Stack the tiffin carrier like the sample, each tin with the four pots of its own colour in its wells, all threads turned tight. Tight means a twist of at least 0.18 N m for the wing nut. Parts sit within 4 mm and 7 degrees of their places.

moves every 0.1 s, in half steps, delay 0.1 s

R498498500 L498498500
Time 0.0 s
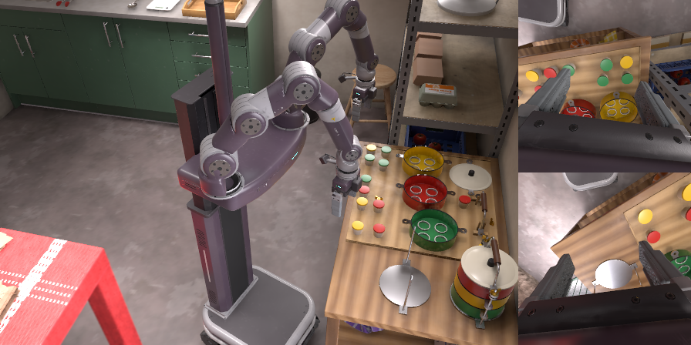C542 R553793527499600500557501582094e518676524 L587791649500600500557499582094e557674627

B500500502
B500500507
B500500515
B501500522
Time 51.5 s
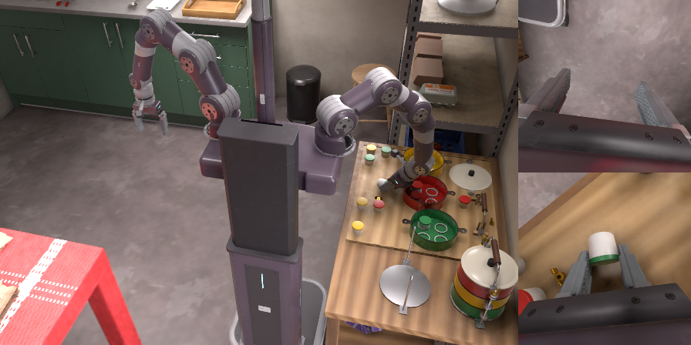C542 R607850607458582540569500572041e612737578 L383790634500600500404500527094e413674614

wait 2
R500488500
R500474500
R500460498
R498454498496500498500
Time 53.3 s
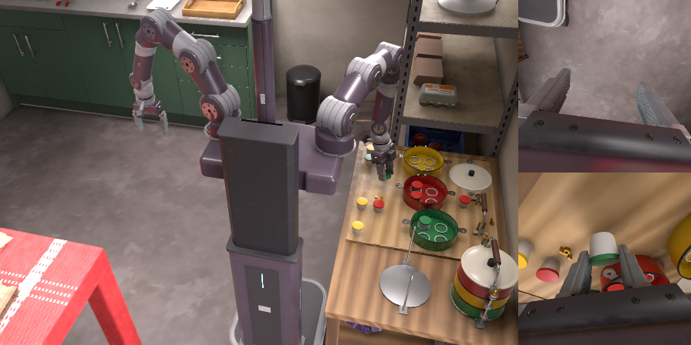C542 R608838607525594477569499572041e592715623 L383790634499600500404499527094e413674614

R496522496474500472500
R498536498485500483500
R500528498492500493500
R502510498498500498500
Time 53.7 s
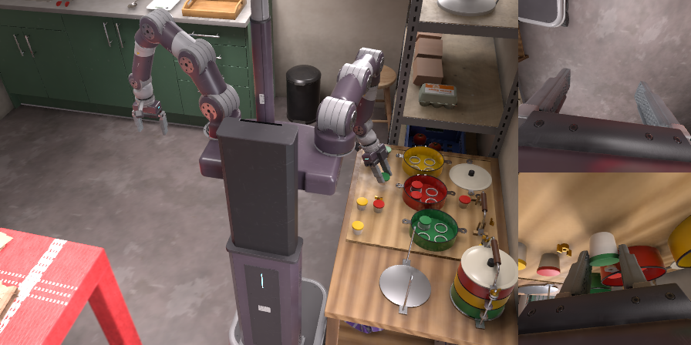C542 R608843606541583461570500572041e584726629 L383791634500600500404500527094e413674614

hold
hold
hold
R500504498
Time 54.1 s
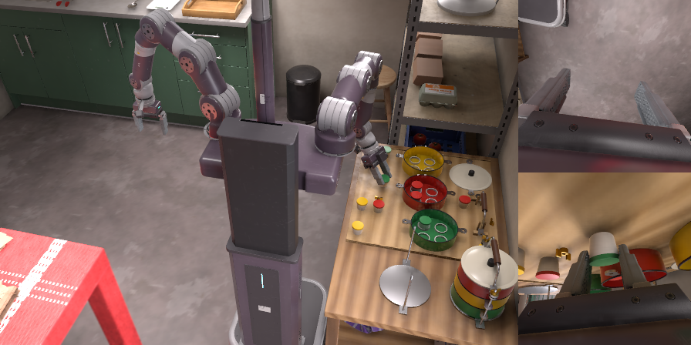C542 R608843606541582461570499572041e584727629 L383791634500600500404500526094e413674614

R500510498
R500510498
R500510500
R500510500
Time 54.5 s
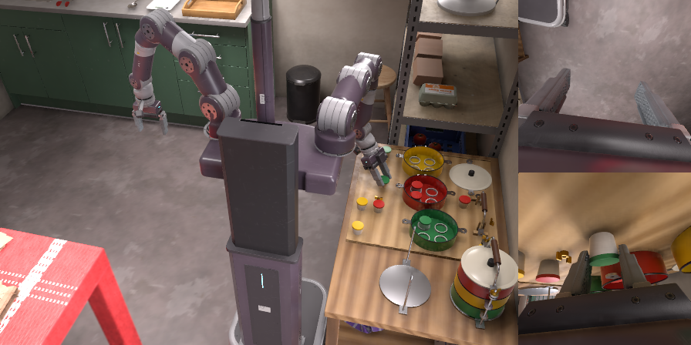C542 R608845606541582460570500572041e583728630 L383791634500600500404500527094e413674614

R500510498
R500498498
R502498496
hold
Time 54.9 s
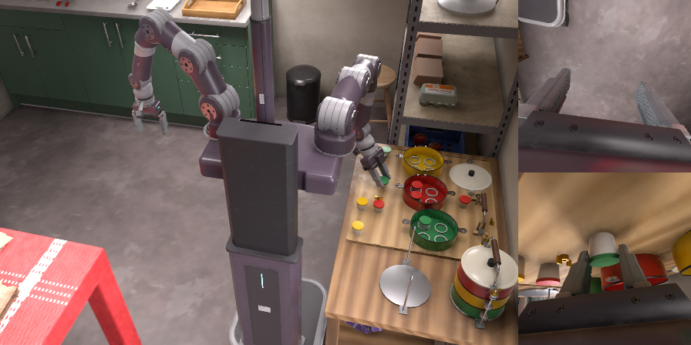C542 R607846607541582461570499572041e583729630 L383791634500600500404500527094e413674614

hold
hold
hold
R500498498500500500517
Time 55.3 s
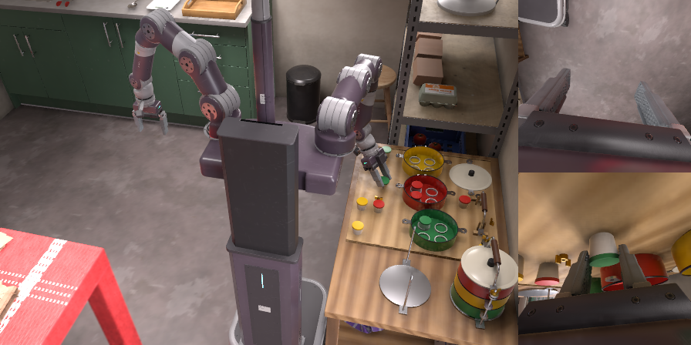C542 R608846607541582461570499572041e583729630 L383791634500600500404500527094e413674614

hold
hold
hold
hold
R498494500
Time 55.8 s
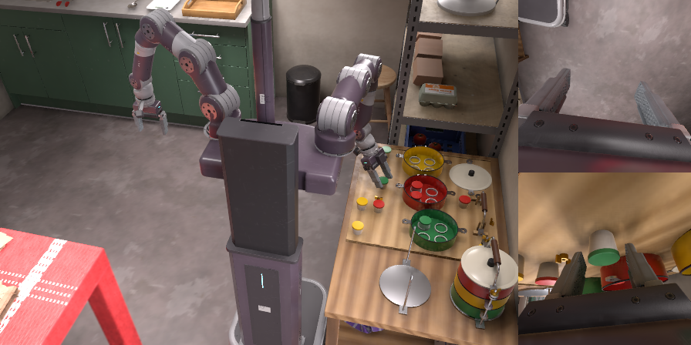C542 R608846607541582461570500572058e583729630 L383791634500600500404500527094e413674614

R494486502
R491480507
R489476509
R487472509
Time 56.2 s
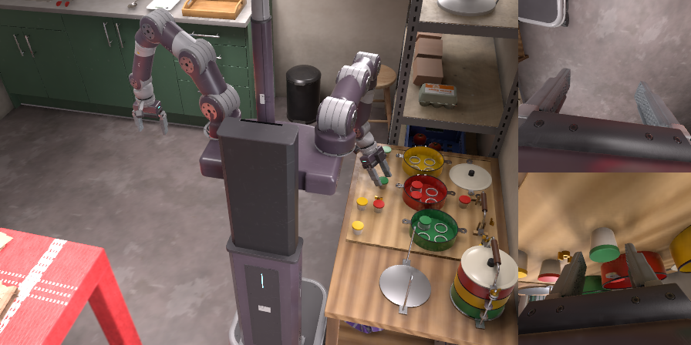C542 R606843608541582461570499572058e581726631 L383791634500600500404500527094e413674614

R487474509502500502503
R496482506513494517500
R506492498526488532500
R511496491533486543500
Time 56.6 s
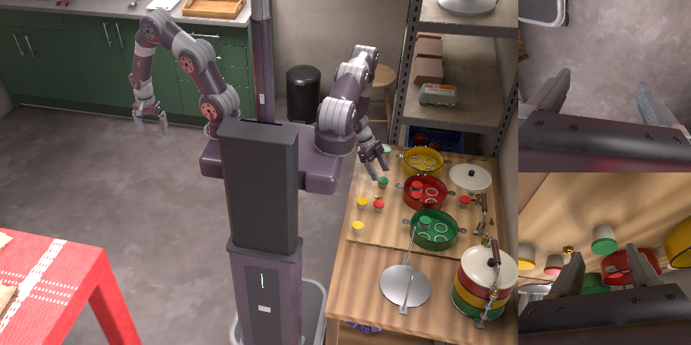C542 R604839610538586465568500573061e582720630 L383791634500600500404500527094e413674614

R509494489535486545500
R505492490529488538500
R502492494526490532500
R502494494520490526500
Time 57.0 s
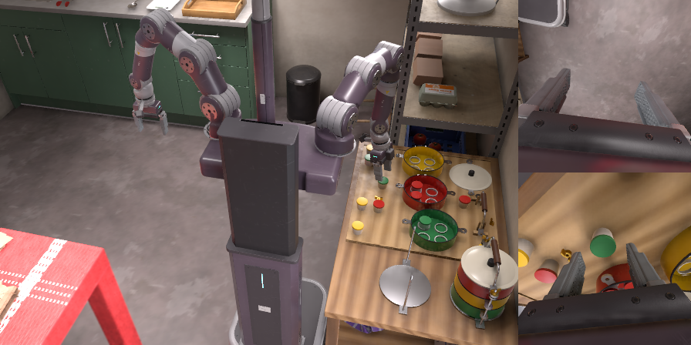C542 R606838609512599490561500579061e598711614 L383790634500600500404500526094e413674614

R503494492511494515500
R500496496504498506500
hold
hold
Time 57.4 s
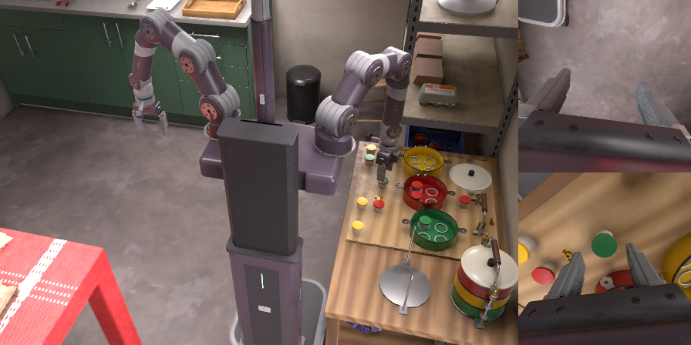C542 R606837608500600500557500582061e599710602 L383790634500600500404500526094e413674614

hold
R500504498
R500522496
R502542498
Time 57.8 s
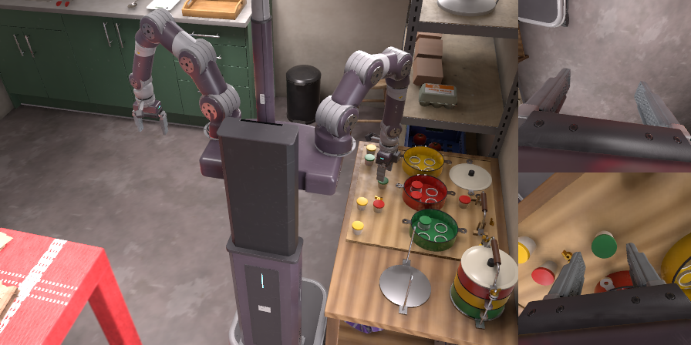C542 R606837608500600500557500582061e599711603 L383790634500600500404500527094e413674614

R502548500
R500542500
R500524500
R500506498
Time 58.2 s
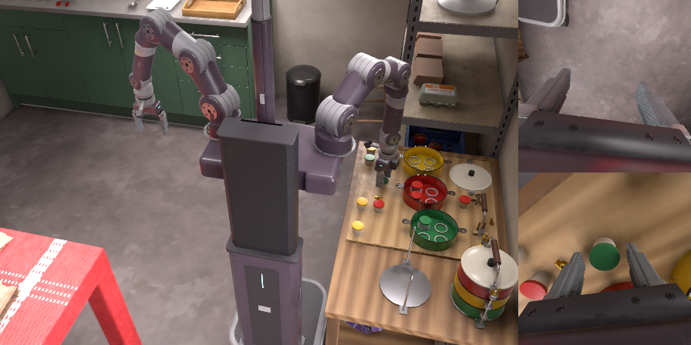C542 R606847608500600500557500582061e599720603 L383790634500600500404500527094e413674614

R502498498
hold
R500498498500500500475
hold
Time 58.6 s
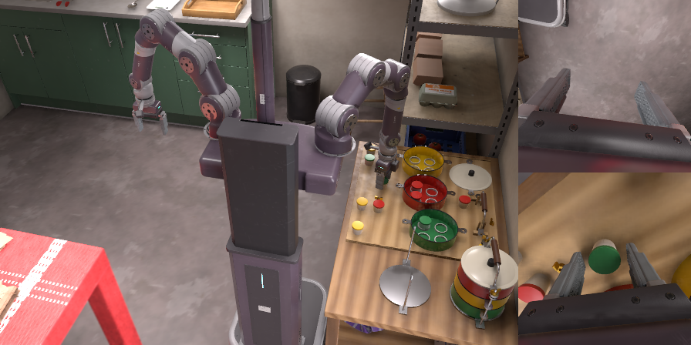C542 R606848608500600500557500582061e599721603 L383790634500600500404500527094e413674614

R500500500
hold
R502496498
R502472498
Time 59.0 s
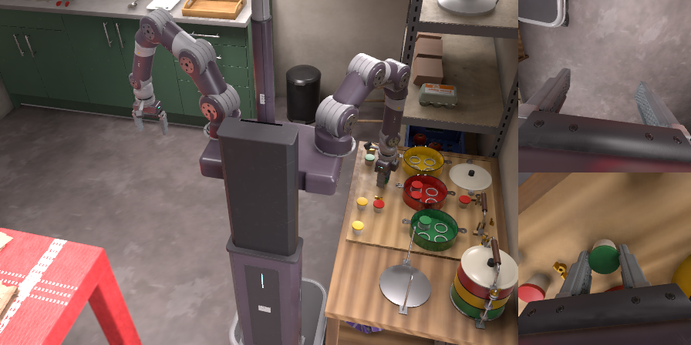C542 R606848608500600500557500582041e599721603 L383790634500600500404500527094e413674614

R502442498
R505414490500496500500
R512402475500488500500
R534428444498472500500
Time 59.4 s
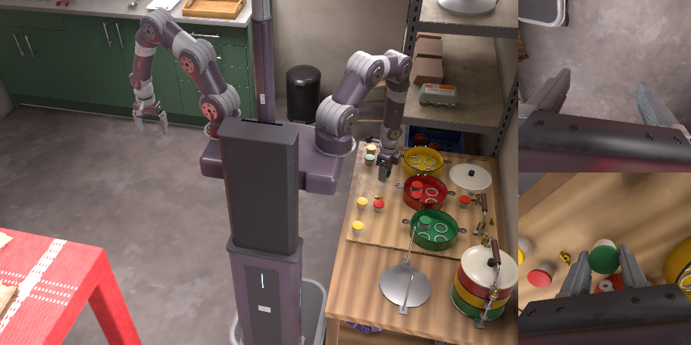C542 R607834607501600500555499583041e600704600 L383791634500600500404500527094e413674614

R556466416498458500500
R567494401498450500500
R570506397498446500500
R566512397498446500500
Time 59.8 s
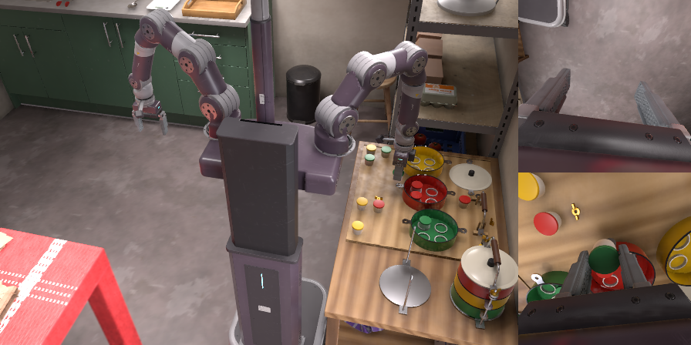C542 R617826593500600501531499595041e608700588 L383791634500600500404500527094e413674614

R564512396498446500500
R566510397498446498500e535518412 Le498500500
R570508397498446498500e525518412
R568508399498446500500e518522419 Le498500500
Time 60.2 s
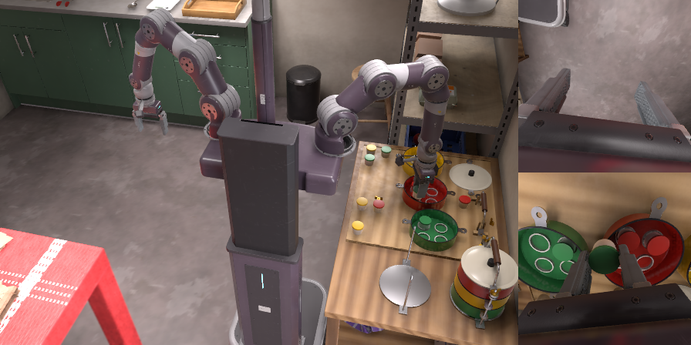C542 R633829569500600500487500599041e619704565 L383790634500600500404500527094e413674614

R563508406498450500500
R552506426498460498500
R538504445498472498500
R520502471498484500500
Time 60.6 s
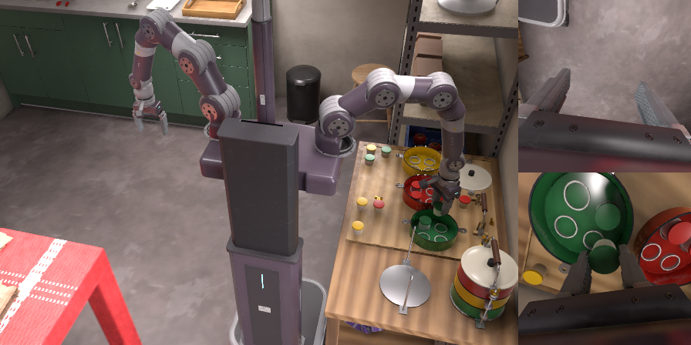C542 R645831552500600501455499589041e621708553 L383790634500600500404500526094e413674614

R505500490
hold
hold
hold
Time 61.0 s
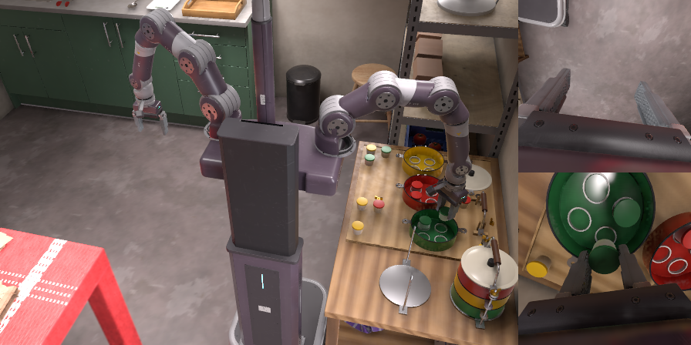C542 R647831549500600500451500587041e621709552 L383790634500600500404500527094e413674614

hold
hold
R500500502
hold
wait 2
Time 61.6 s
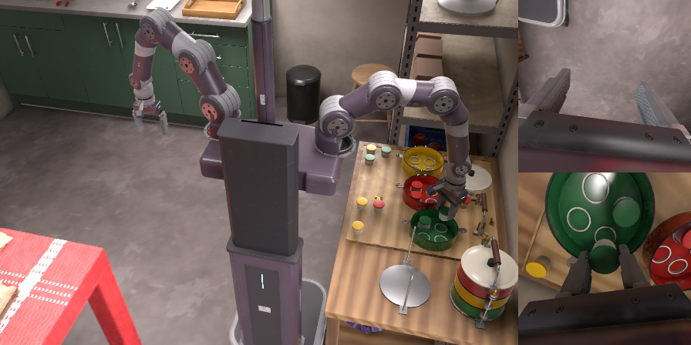C542 R647831549500600500451500587041e621709552 L383790634500600500404499527094e413674614

R498522502
R500546502
R500556502
R500552502
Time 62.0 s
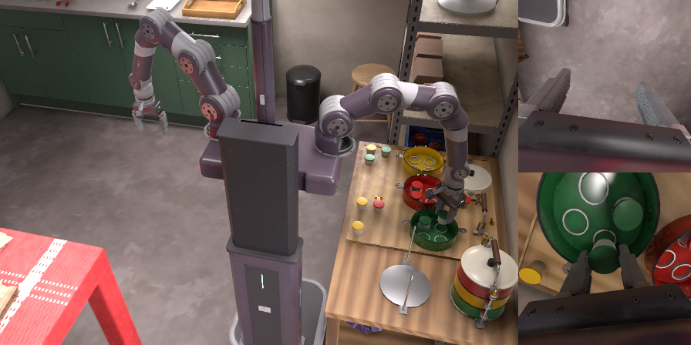C542 R647839550500600500451500587041e623716552 L383790634500600500404500527094e413674614

R500544500
R500532500
R498516500
R498504500
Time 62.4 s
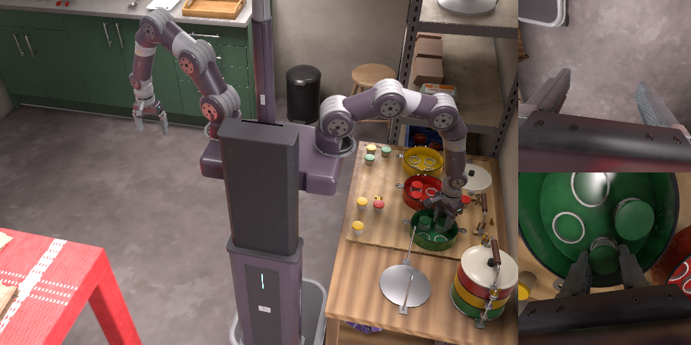C542 R647847550500600500451500587041e624724552 L383790634500600500404499527094e413674614

hold
hold
R500498500500500500510
R500498500500500500508
hold
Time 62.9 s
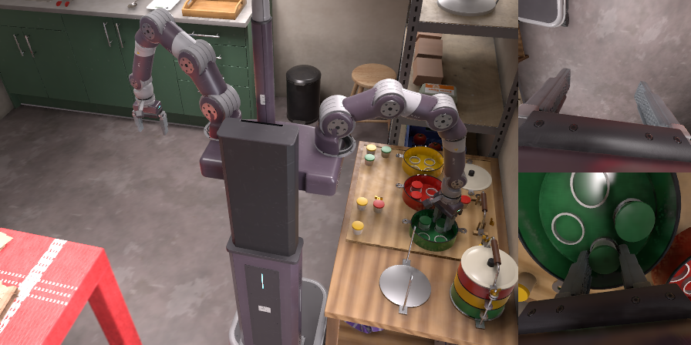C542 R647847550500600500451500587050e624724552 L383790634500600500404499527094e413674614

hold
R500494500
R500468500
R502440496
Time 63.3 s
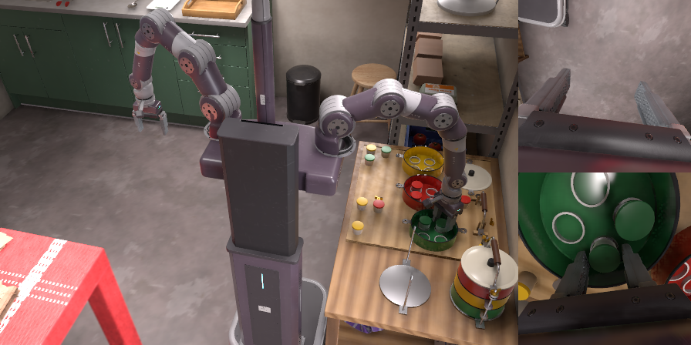C542 R647844550500600500451500587049e623721552 L383790634499600500404499527094e413674614

R520426477
R542432453500498500511
R563468428500496500500
R579504412500494500500
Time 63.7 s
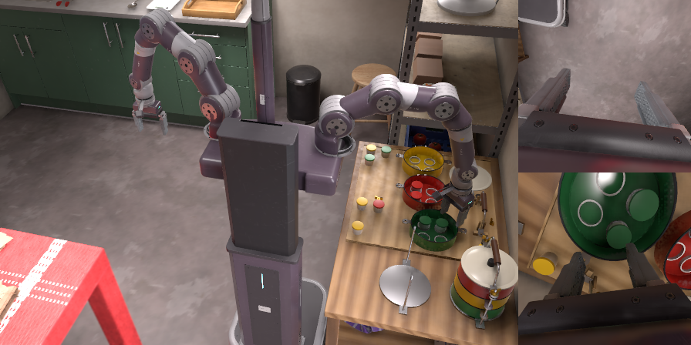C542 R655832541501600500450500587060e623713546 L383791634500600500404500527094e413674614

R583522408500494502500
R579522414498496500500
R561516430498496498500
R542510451
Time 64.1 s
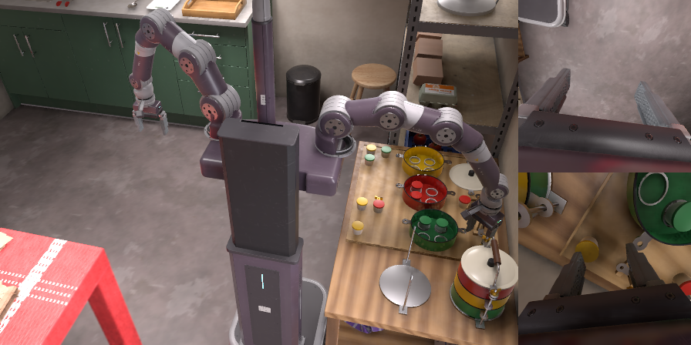C542 R670836524499600501447499585060e624726538 L384790634500600500404499527094e413674614

R522506474
hold
hold
hold
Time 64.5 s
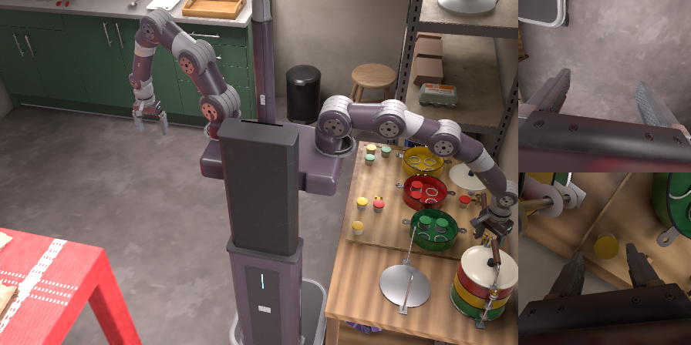C542 R674837519500600500446500584060e624734535 L383790634500600500404499526094e413674614

hold
R502522502
R502544504
R500550506500498500500
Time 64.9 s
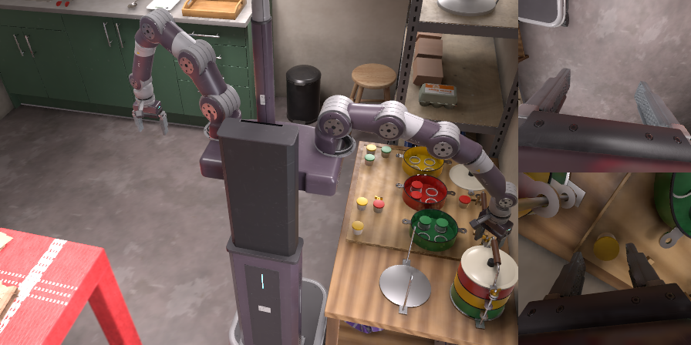C542 R674842519500600500446500584060e624740536 L383790634500600500404500527094e413674614

R502542504
R500524502
R500506502
hold
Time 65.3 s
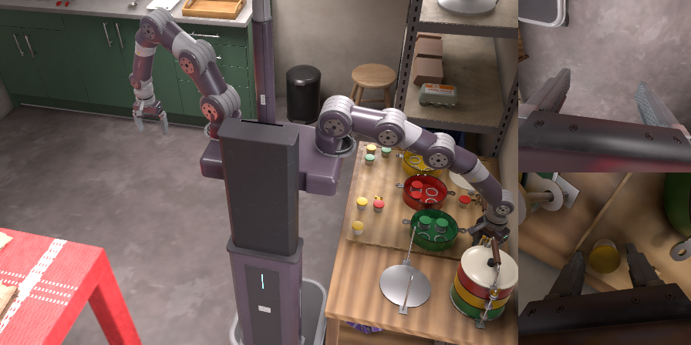C542 R675848520500600500446500584060e623747536 L384790634499600500404499527094e413674614

hold
R498498500500500500476
hold
hold
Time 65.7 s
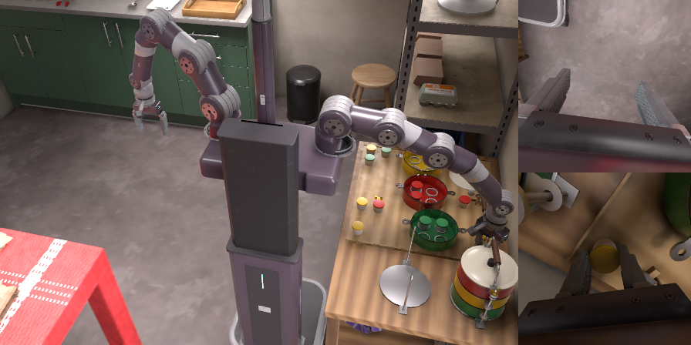C542 R674848520500600500446500584041e623747536 L383790634500600500404499527094e413674614

hold
R500494500
R500466500
R500436506
R490418533
